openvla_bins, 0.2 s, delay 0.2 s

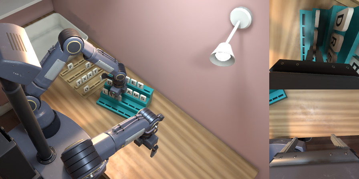R 31 243 1146, -6 60 80, 75 56 -36, 110. L -93 41 1523, -6 59 80, 47 -69 55, 7. Base. Camera 1342, 6 -59 -80

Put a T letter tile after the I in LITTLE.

128 128 128 128 128 128 255 128 128 128 128 128 128 49 128 128 128
